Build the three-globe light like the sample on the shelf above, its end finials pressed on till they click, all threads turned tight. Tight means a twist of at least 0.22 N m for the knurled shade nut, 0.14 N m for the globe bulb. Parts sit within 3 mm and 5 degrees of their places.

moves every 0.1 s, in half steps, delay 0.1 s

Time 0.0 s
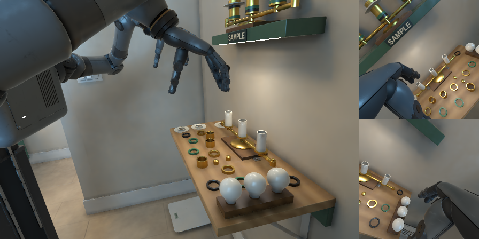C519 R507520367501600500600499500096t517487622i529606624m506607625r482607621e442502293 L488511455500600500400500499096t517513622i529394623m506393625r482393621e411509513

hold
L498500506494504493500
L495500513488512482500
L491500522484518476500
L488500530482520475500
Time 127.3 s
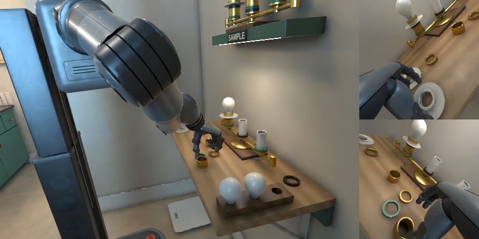C519 R515590416496600504588501547063t517507623i527586625m506587625r487540566e484505320 L491597512500600500400500505047t517497623i527410625m506456575r487460566e399503550

R487500499
hold
R500500500500500500500
hold
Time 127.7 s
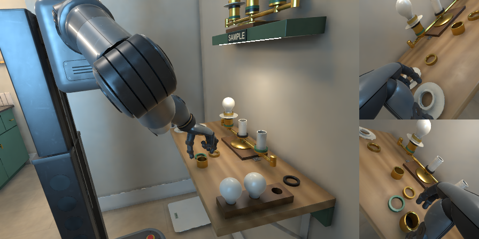C519 R511590416500600500589500546063t517507623i527586625m506586625r487540566e482508321 L491597512500600500400500505047t517497623i527410625m506456575r487460566e399503550

R500500500t500502500i500499500m500499500
R500508500t500507500i499493500m500493500
R500520500t500513500i499488500m500488500
R499526502t500512500i499488500m500488500
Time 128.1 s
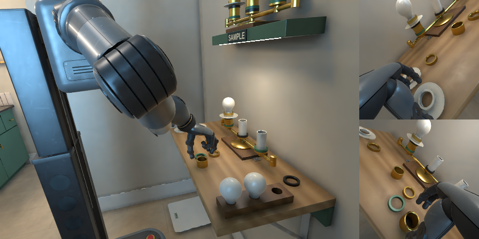C519 R511591416500600500589500546059t517509623i527584625m506585625r487540566e482508321 L491597512500600500400500505047t517497623i527410625m506456575r487460566e399503550

R500528500t500511500i499488500m500488500
R500526500t500509500i499490500m500490500
R500524500t500508500i500498500m500498500
R498518499t501502499m500499499
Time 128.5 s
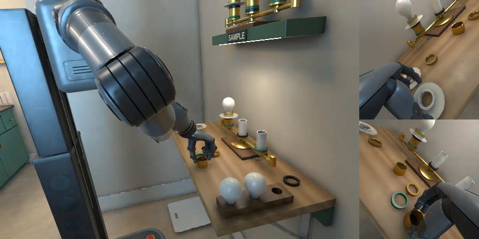C519 R511596416500600500589499546035t516520624i526571625m506572625r487540566e482512322 L491597512500600500400500505047t517497623i527410625m506456575r487460566e399503550

Rt501506498i500498499m500498498r500500497
Ri500496499m500496498
Rt501508499i500495499m500494499r500500497
Rr500500497
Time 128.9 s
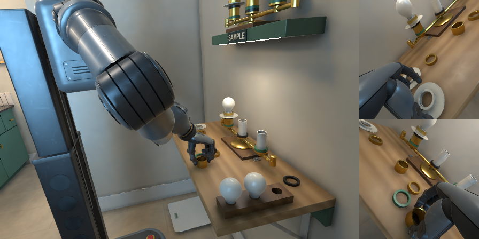C519 R511599416500600500589500546035t517520623i526572625m506572624r487540564e481513323 L491597512500600500400500505047t517497623i527410625m506456575r487460566e399503550

Rr500500497
R501498498m500496499
R501496498r500500497
R506484500
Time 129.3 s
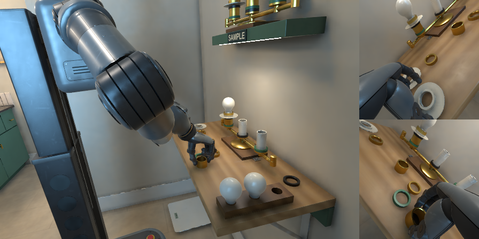C519 R511598416500600500589500546035t517520623i526571625m506571625r487540561e481513322 L491597512500600500400500505047t517497623i527410625m506456575r487460566e399503550

R511470500500502500500
R528460501500504500500r500501498e519472497 L500500500
R548454498
R562446498500502500500
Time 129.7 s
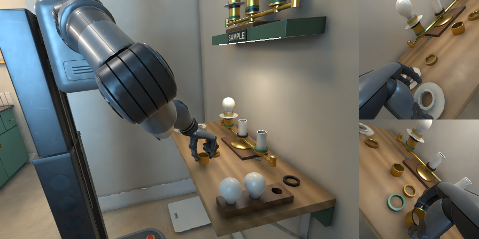C519 R516591416500600500590499544035t517520623i526571625m506571625r487541558e484507322 L491597512500600500400500505047t517497623i527410625m506456575r487460566e399503550

R566438493500504500500r500501499
R565432490
R562430487500502500500
R566436488500504500500
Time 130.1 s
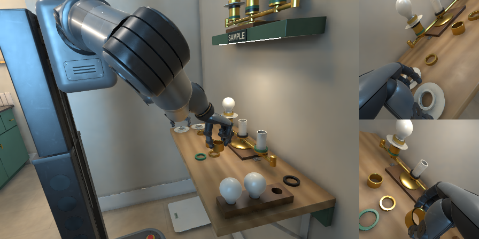C519 R528580414500600500591500542035t517520623i526571625m506571625r487542557e487499321 L491597512500600500400500505047t517497623i527410625m506456575r487460566e399503550

R576444490e519456506
R582456495498502499500e523468512
R588462498e522478514
R582474500500504500500e523492518
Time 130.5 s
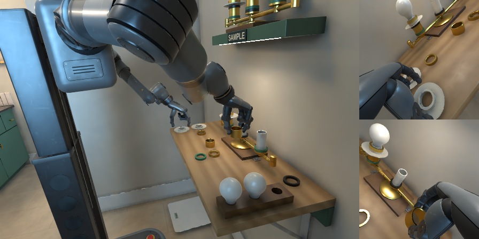C519 R544567412500600500591500540035t517520624i526571625m506571625r487542557e491490321 L491597512500600500400500505047t517497623i527410625m506456575r487460566e399503550

R576484504e525502523
R560496506501502498500e524506525
R545502506501504498500
R527504503
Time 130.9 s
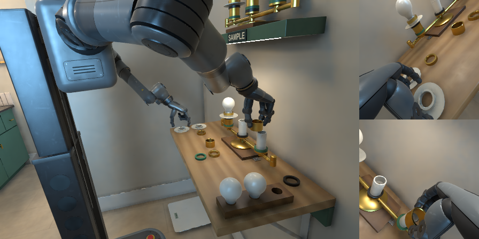C519 R561563412500600500592500539035t517520623i526571625m506571625r487542557e497489326 L491597512500600500400500505047t517497623i527410625m506456575r487460566e399503550

R510500502
hold
R498498499
hold
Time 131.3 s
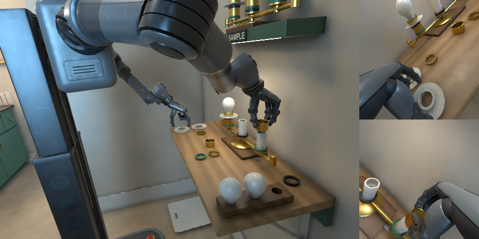C519 R565564413500600500593500537035t517520623i526571625m506571625r487542557e498490328 L491597512500600500400500505047t517497623i527410625m506456575r487460566e399503550

hold
R502508501
R503516499
R500518500
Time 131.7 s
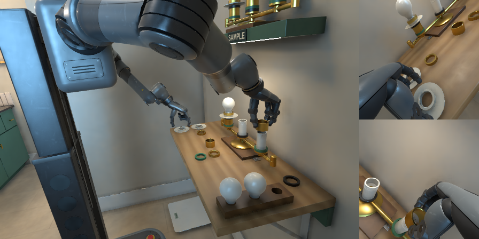C519 R565564413500600500593499537035t517520623i526571625m506571625r487542557e498491328 L491597512500600500400500505047t517497623i527410625m506456575r487460566e399503550

R500520500
R500532500
R500544500
R500556500
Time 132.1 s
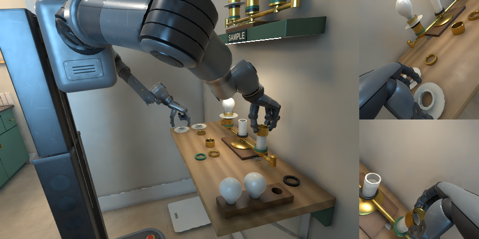C519 R565570413500600500593500537035t517520624i526571625m506571625r487542557e498494329 L491597512500600500400500505047t517497623i527410625m506456575r487460566e399503550

R498560499
R498544499
R500524500t499509499r500501500
R500508500
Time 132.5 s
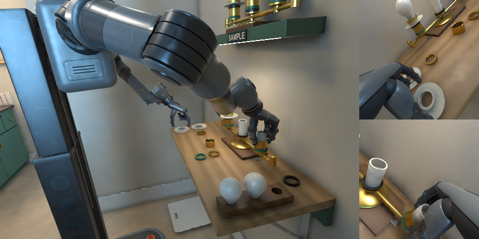C519 R565582413500600500593500537035t517520624i526571625m506571625r487542557e498502331 L491597512500600500400500505047t517497623i527410625m506456575r487460566e399503550

hold
hold
hold
R499494497t501504500i500498500m500498500
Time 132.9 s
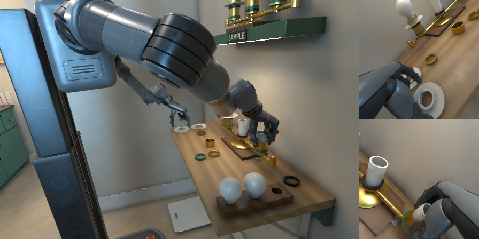C519 R565582413501600500593499537035t516520624i526571625m506571624r486543557e498502331 L491597512500600500400500505047t517497623i527410625m506456575r487460566e399503550

R499480497t501500500i500500501m500499500
R501456498t500499500i500501500m500501500
R496436498t499498500i500501500m500502500e504456486
R478424495t499498499i500502499
